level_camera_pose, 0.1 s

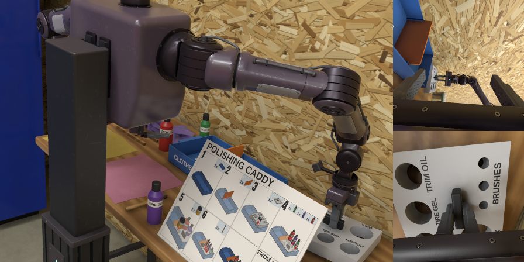R 462 788 1268, 0 100 0, 61 0 79, 14. L -43 641 1593, 100 0 -5, 0 -100 0, 110. Base. Camera 846, 3 39 92, 100 -8 0
R616697567500600500561500579014 L489660648600500495500400500110 B500500500

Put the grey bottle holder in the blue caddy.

R615693567500600500559500581000
